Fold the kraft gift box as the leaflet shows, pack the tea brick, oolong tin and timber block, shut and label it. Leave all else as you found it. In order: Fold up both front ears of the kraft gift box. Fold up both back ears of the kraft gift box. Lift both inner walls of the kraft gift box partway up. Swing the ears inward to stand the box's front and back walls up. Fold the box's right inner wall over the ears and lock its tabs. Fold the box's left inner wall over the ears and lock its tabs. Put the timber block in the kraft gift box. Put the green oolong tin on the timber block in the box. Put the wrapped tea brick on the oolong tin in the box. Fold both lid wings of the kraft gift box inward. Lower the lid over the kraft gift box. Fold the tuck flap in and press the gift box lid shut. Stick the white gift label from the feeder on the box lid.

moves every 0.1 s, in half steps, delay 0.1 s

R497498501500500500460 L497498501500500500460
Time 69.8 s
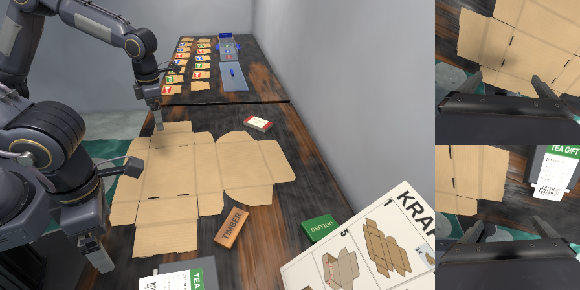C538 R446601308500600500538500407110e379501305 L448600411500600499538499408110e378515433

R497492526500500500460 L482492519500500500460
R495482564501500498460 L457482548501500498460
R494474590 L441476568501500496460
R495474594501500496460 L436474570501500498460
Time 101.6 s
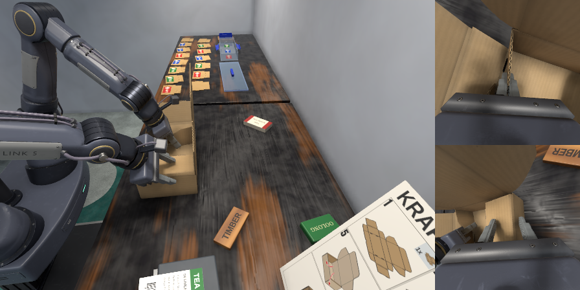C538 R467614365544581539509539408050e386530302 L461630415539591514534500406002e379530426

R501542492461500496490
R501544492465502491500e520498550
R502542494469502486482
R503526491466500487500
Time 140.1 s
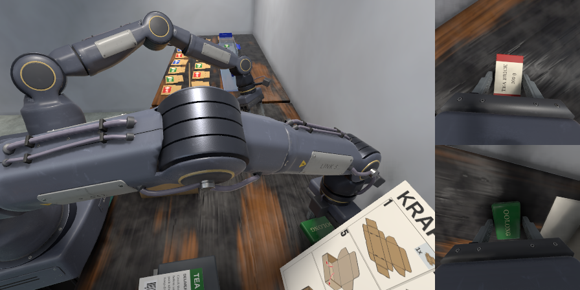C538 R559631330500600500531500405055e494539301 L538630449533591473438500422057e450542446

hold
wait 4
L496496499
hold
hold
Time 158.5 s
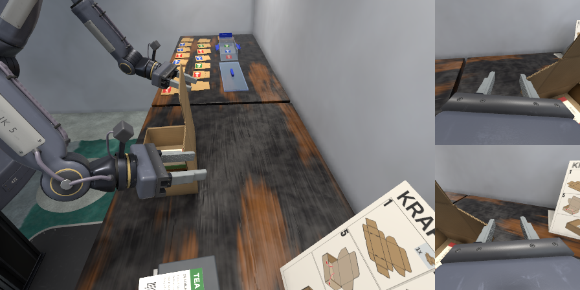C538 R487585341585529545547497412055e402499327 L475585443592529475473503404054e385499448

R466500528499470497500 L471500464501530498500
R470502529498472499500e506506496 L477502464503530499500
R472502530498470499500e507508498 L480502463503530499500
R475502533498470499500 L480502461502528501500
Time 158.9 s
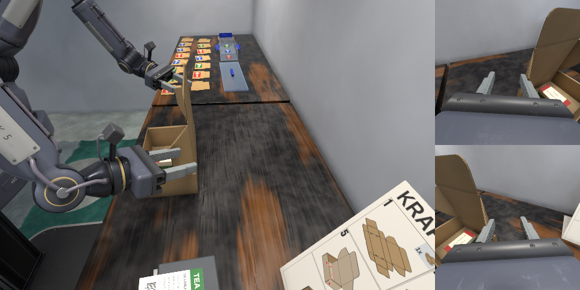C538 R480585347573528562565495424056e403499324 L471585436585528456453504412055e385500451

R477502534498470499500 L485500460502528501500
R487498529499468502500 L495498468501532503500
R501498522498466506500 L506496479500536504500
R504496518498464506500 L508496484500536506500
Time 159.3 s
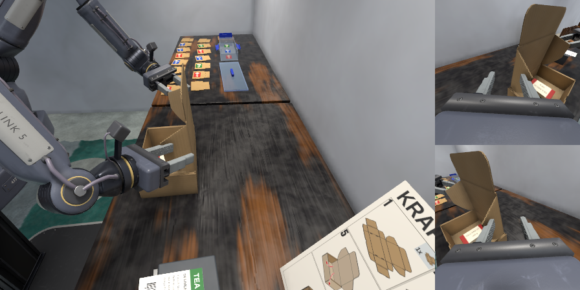C538 R478585353556530577582496442056e405502323 L470585429572530437433504426055e387502451

R505498517498464506500 L508496484502536507500
R506498517498464506500 L509498482502536507500
R506498517498464506500 L511498483500536506500
R505498521500464506500 L511498483498536506500
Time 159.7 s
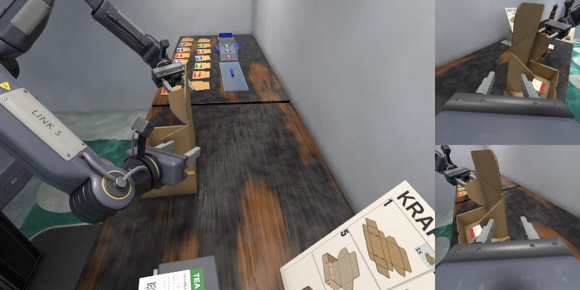C538 R480585357531534589594499467056e410508322 L472585426550534420415500447055e393509450

R507496522500464506500 L511498481498534506500
R508496524500464504500 L512498479499534504500
R509498522502466505500 L512498479499534504500
R506498524502466505500 L513498477498536506500
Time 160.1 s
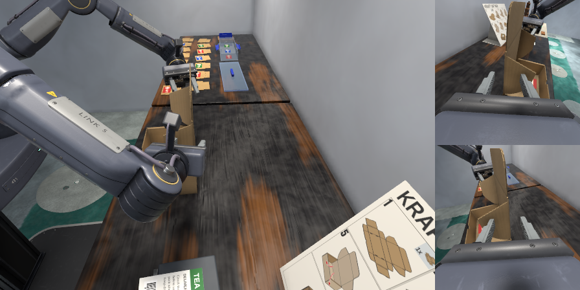C538 R482585362504535594600504494057e417520323 L475585422525535410404496472056e400520449

R506498524500468504500 L513498475498534506500
R500498534501478503500 L509498465499520502500
R494498545500490500460 L503498456500508500460
R488496538501498496460 L498496461500502496460
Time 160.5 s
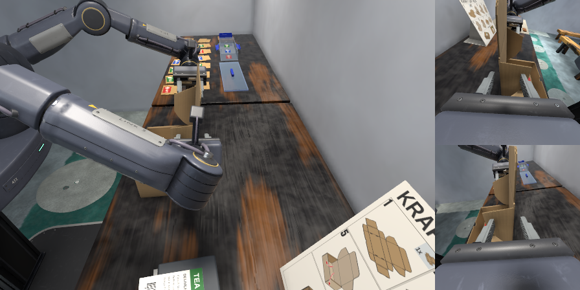C538 R482585369487534593599506512057e420529325 L477585415508535407401493489056e406530446

R488498526501502492460 L493498472499500491460
R493498514501502492500 L494498483499500491460
R495498507501500492460 L496498488501500492461
R499498504500500494460 L501498492
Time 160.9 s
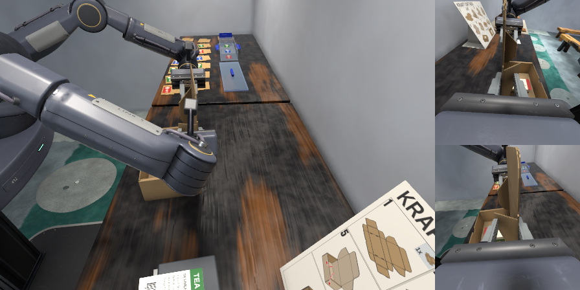C538 R481585372489534593599501511026e419526327 L476585411509534406401499490016e405527444

R500498504 L502498494
R500498500 L500498500
R497498497501502498500 L496498505501498498500
R487500495503502486500 L484500503501498485500
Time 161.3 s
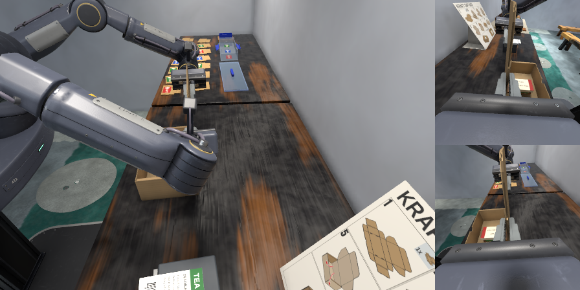C538 R481585373489535593599499512008e419526327 L477585410510534407401501490006e405527444

R475500493503502474500 L473500503502498473500
R469504493504504467500 L467504503503498469500
R469506493504504467500e483466505 L465506502504498467500
R469508491504502467500 L466508500504498465500
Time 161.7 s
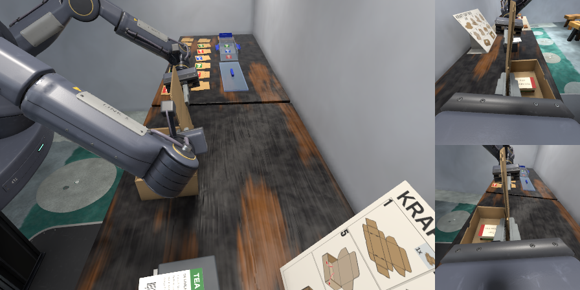C538 R475586372496534594597477512008e415518328 L471586410518534407403523490006e401518445

R471510491504504467500 L468510501504500467500
R471512491504504467500 L470512502504500467500
R473514492506504468500 L470514502502500467500
R475516493506502468500 L470516502502500467500
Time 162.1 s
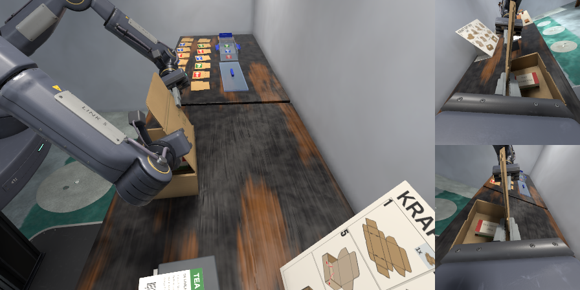C538 R469588372504531595588453511008e413513327 L465588409526531408412547491006e397514448

R475516493506502468500 L470518502503500469500
R475518493506502468500 L470520502504500467500
R477520492506504468500 L471520502501500468500
R477522492506504468500 L474522501501500468500
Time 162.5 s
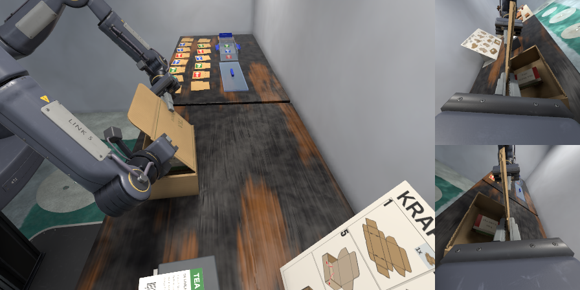C538 R463592371511526596573433510008e413513325 L459592409533526409426567492006e395513451

R479522492506502468500 L476524502502500467500
R481524493506502468500 L476526502502500467500
R483522494507502470500e514524497 L478524502502500471500
R489514494504502482500 L484516503500500483500
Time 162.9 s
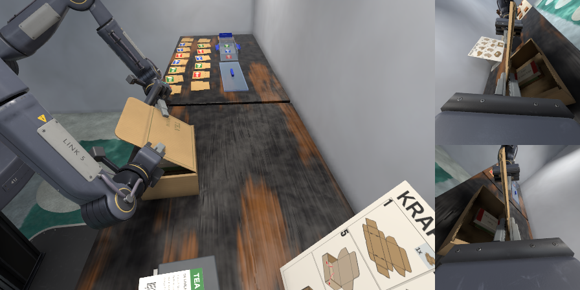C538 R459598370517520597555417508008e415516324 L455597408539520410445584495006e396517456

hold
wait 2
L494500504497500501539
hold
hold
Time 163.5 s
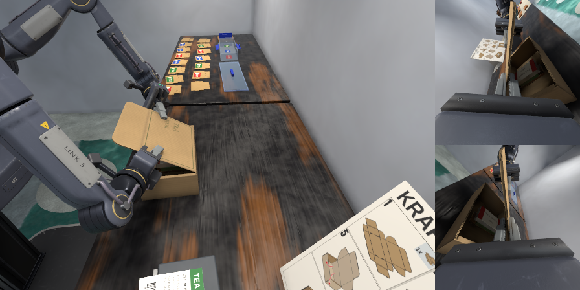C538 R459598370517519597552415507008e415517324 L455598408539519410447585495010e396517456

L497500503
hold
hold
hold
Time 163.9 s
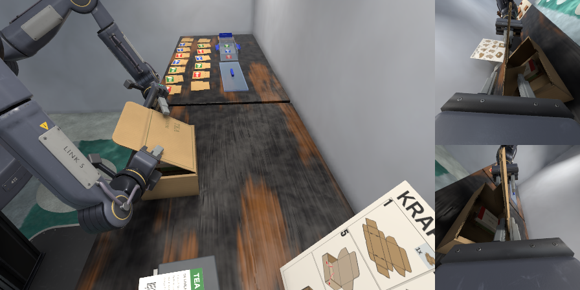C538 R459598370518519597553415507008e415517324 L455598409539518410447585494045e396518457

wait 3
L497498509
L495498530
L493498547
L493498548
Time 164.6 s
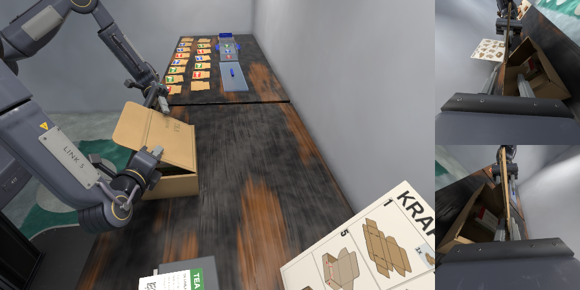C538 R459598370518519597552415507008e415517324 L454598413539518410447585494045e395519459

L493500548
L493500548
L487480540504498506460
L480446525509492516460
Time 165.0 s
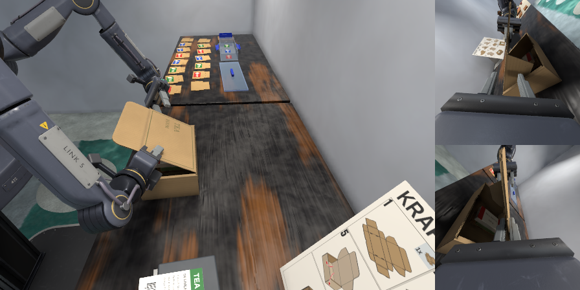C538 R459598370518519597552415507008e415517324 L453598424539519410446584494045e392518462

L474430501513488522460
L471434485514488525462
L472446466514488526500
L474462443512488526500
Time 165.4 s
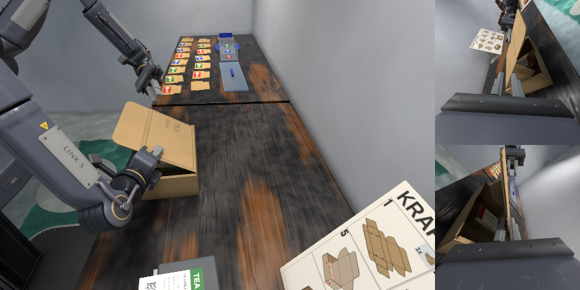C538 R459598370518519597552415507008e415517324 L447585424542534416434575496002e380498455

L474474426512488526500
L474480420514488526500
L477484419514488525500
L484490417514488525500
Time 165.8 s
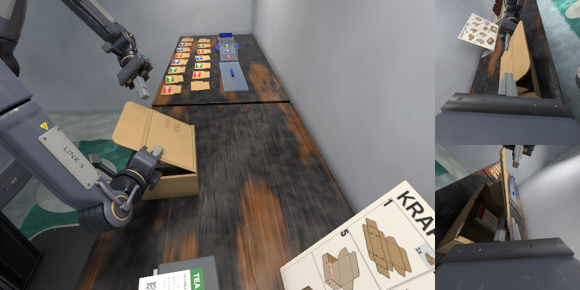C538 R459598370518519597552415507008e415517324 L442579408542550424420560496000e370486444

L490500417512488526500
L494506412514488526500
L498510414514486525500
L500510415512486524500
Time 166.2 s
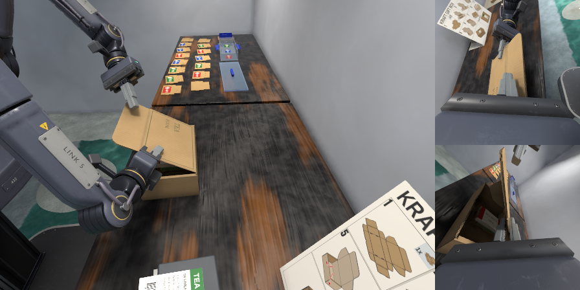C538 R459598370518519597552415507008e415517324 L440580389537565433411544493000e368482433

L494520436510490514500
L481538465505496493500e515508488
L472548490501500479500e522516521
L477552500502500477500e532520516
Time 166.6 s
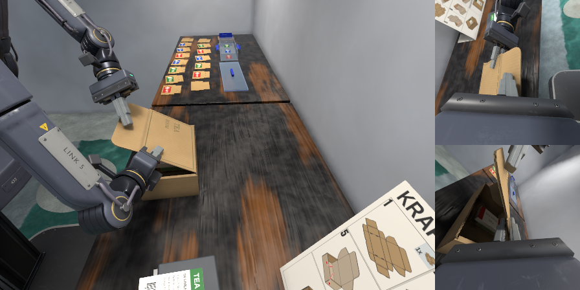C538 R459599370518519597552415508008e415517324 L439586378539569439410542490000e371483429

L487550501502502477500
L499552502503502475500
L514552503503500474500
L528546504506500472500
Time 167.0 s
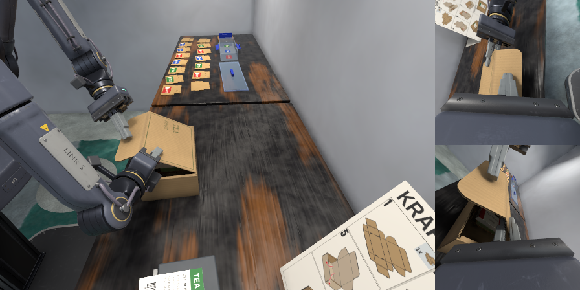C538 R458599370518520596551415508008e415517324 L438596378551562440419558491000e380489424

R499492502504502501500 L536538507506500472500
R495500502505500493500 L521532506503500482500
R490508503506500485500 L507528505
R487512501506500483500 L499522504
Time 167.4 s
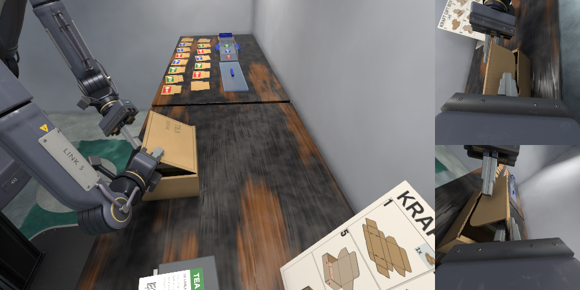C538 R459600370520518596548412507008e416518323 L443603378560554441429570493000e389496418

R487512501506498483500 L497518503
R489506500 L499510502
R491502501503498497500
hold
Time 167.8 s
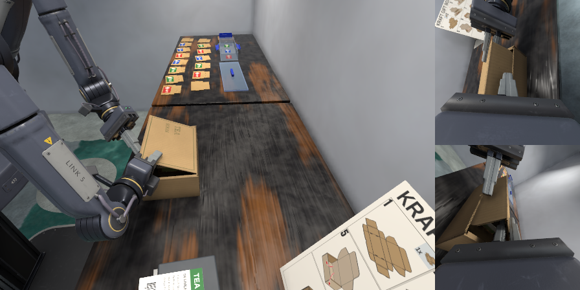C538 R458602369522515596539408505008e417521323 L442607379560555441429570493000e391498417

hold
R491504501504496495500 L487484501499498515500
R491508501503498491500 L471468504498498529500
R494506500503500492500 L477458511497500531500
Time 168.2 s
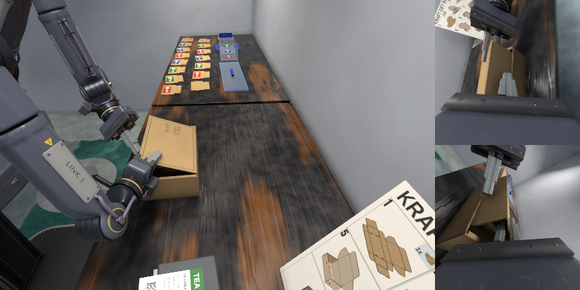C538 R457603370521513597536407505008e418522322 L440605378556559441424564492000e386493421

L493456519495500530500
L506456524496500528500e462478550
L510458525498498527500e469478510
L508466520498500527500e479484482
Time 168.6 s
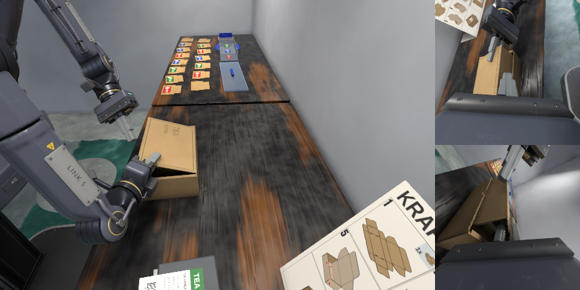C538 R457603370522513597534406505008e418522322 L439595382542568440412546490000e377487431

L518482520496500533500
L530504522498500535500
L531528520498500529500
R498500499502500501528 L520542514499500521500
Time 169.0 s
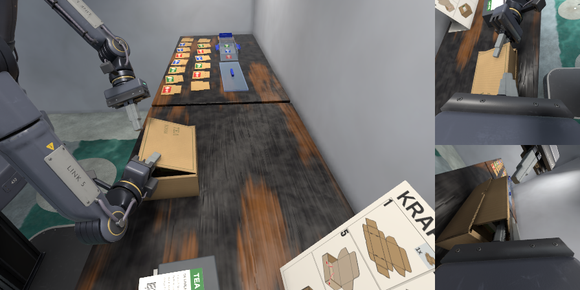C538 R457603370522513597534406505008e418522322 L445593387525575438403524490000e382490424

L511530506
R496496500 L503512503
R496494500504498501500
hold
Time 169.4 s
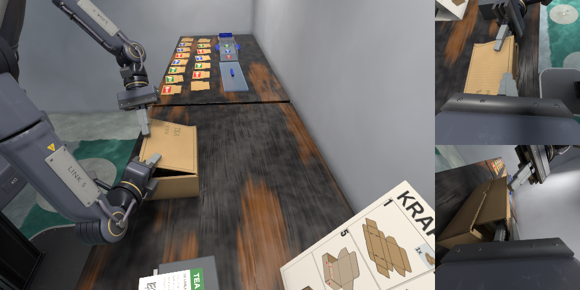C538 R457604370522513597533406505012e418523322 L447598388519575437402517490000e385493424

R498496499
L498502499500498500500
hold
hold
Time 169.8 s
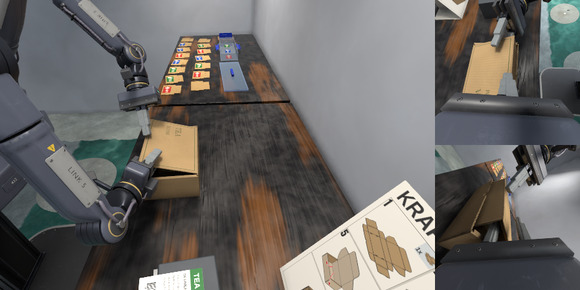C538 R457603369522512597534406504036e418523322 L447599388520576438402517489000e386493424

hold
R498498499
R499498485498508499500
R501498468494518500500 L498500499
R502498460492522499500
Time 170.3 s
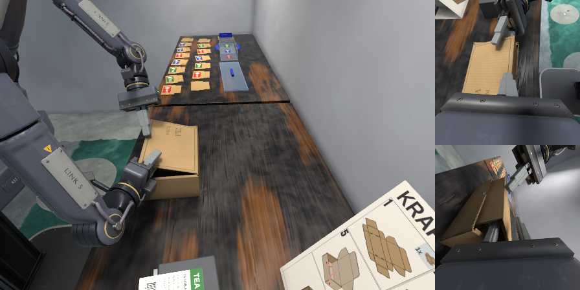C538 R457604366528514595534406504036e417521321 L447599388520576438402517489000e386493423

R502498460492522499500
R504498461494522500500
R504498461492520499500
R502500460492522499500
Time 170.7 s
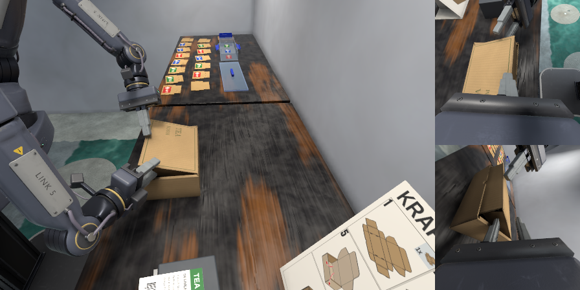C538 R458603357543519588534406504036e415517317 L447599388520576438402517489000e385493424

R503498458494520498494 L498502499
R500498436495514496500e498498478 L496510499
R497496411498506495500e501506464 L496522500
R493496399500502496500e501512451 L496528500
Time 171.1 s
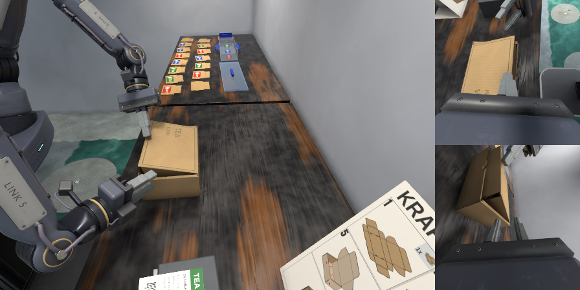C538 R458603343553521582532405504030e414515312 L446601388520576438402517489000e387494424

R494496395500502496500 L496528499
R494496400500502494500 L494528498
R493496397500502494500 L494528500
R493496397500502494500 L494528500
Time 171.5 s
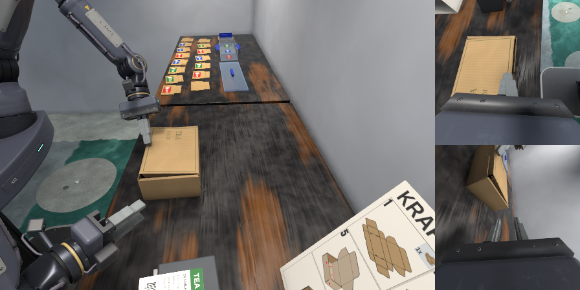C538 R457603320555519581529404503030e413519299 L446608388520576438402517489000e390498425

R494496400e497526452 L494522500
R493496397500502496500e497530452 L498478506503500499500
R493496397500502494500e490528445 L502426511504500500500
R493496397500502494500e478526428 L509404527515498501500
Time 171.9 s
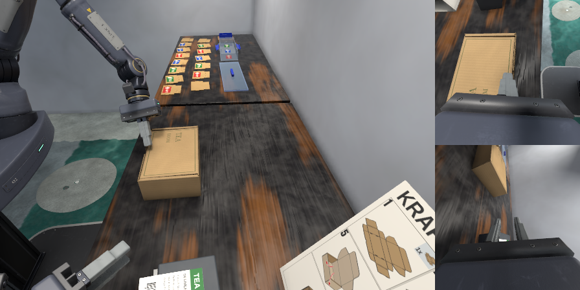C538 R456602297556517581525403503030e411524288 L446603389520577439402518489000e387495424

R493496397500502494500e468526420 L517410545526496503500
R494494395500502494500e464526425 L525412554531494503500
R495496404500502496500e467530434 L525418554529494502500
R495496438499502497500e477520457 L516446538520496503500
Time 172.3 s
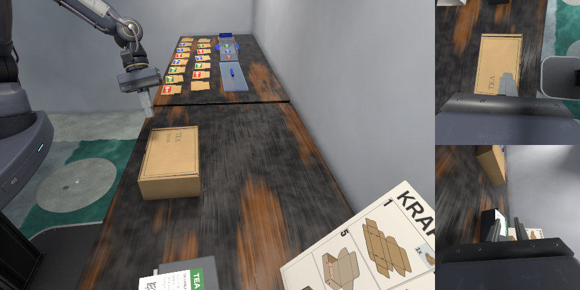C538 R455602275558515580521402503030e404530272 L451584399521588457402518489000e376486416

R497498480 L505480517508498501500
hold
hold
hold
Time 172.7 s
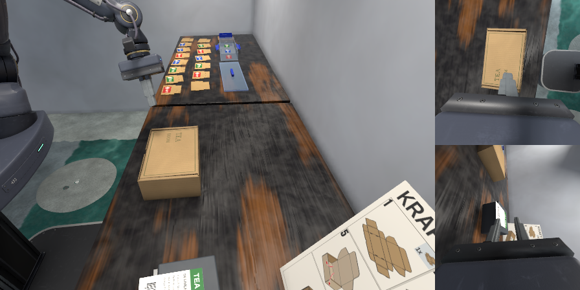C538 R455602272558515580521402503030e403531270 L451582401520589460402517489000e375485415

hold
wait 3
R503510516501500496500
R507524533500498494500
R509530540500498494500
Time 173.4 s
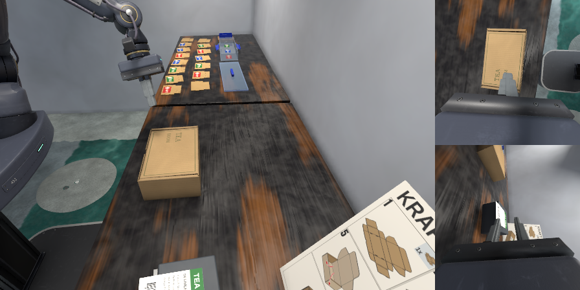C538 R456604274558513580519402503030e404533270 L451582401520589460402517489000e375485415

R509528538500500494500
R508528537500500494500
R508526535502498494500
R518518532
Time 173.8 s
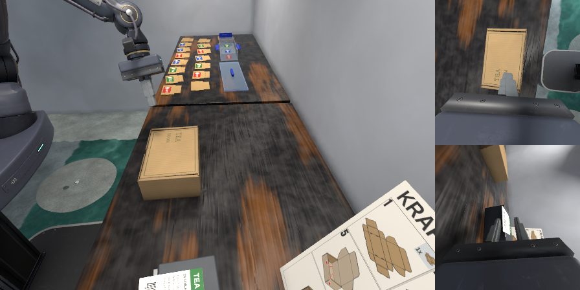C538 R458610282558510581515401502030e407538272 L451582401520589460402517489000e375485415

R527508525
R532502523498500499500
R530500522
R516500514
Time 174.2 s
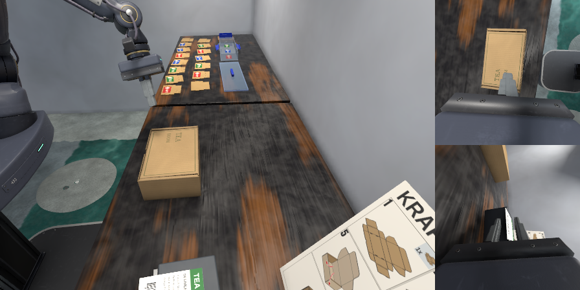C538 R464612288557510581513401502030e409540275 L451582401520589460402517489000e375485415

R504498506
hold
R497496501500500500470
hold
R497498501
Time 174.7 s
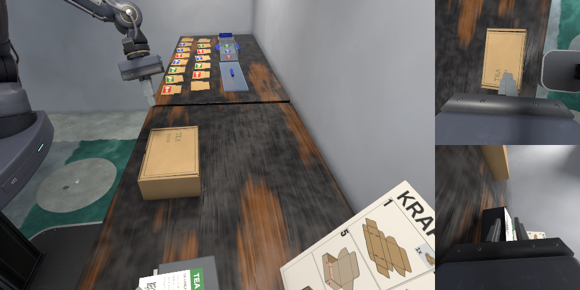C538 R466612289558510581514401502030e410540275 L451582401520589460402517489000e375485415

hold
hold
hold
hold
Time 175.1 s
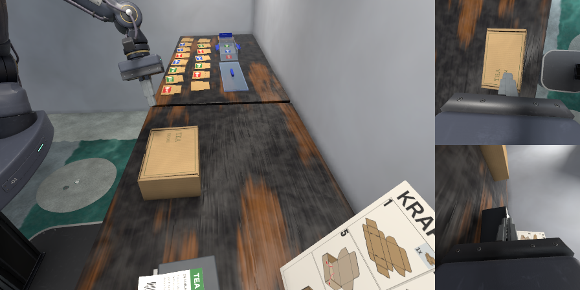C538 R466612289558509581513401502000e410540275 L451582401520589460402517489000e375485415

hold
hold
hold
hold
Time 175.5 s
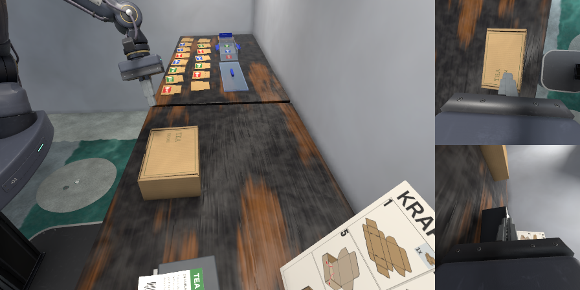C538 R466612289558509581513401502000e410540275 L451582401520589460402517489000e375485415

R497496501
R497488501
R494464500
R489442500
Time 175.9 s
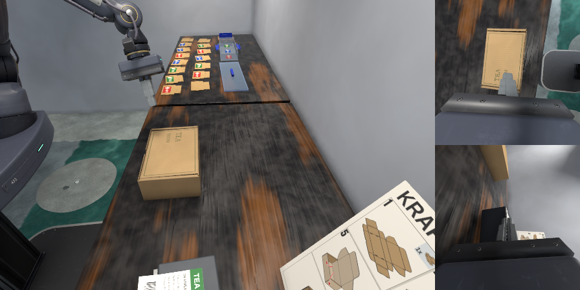C538 R466611289558510581514401502000e409536275 L451582401520589460402517489000e375485415

R487432501
R486434508
R487460542500500500500
R488486579500502500500
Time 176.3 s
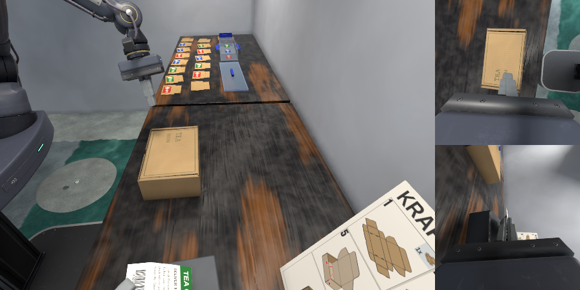C538 R463597290558510581514401502000e406524278 L451582401520589460402517489000e375485415

R487498598
R487498598499502502500
R486498595499502502500e508476541
R486500595e510480542
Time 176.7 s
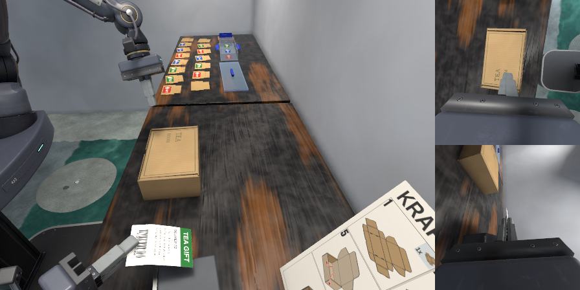C538 R461597310559510580515401502000e407517286 L451582401520589460402517489000e375485415

R487500598500502500500e510484542
R487498598
R487500598499502502500
R487500598 L500500500
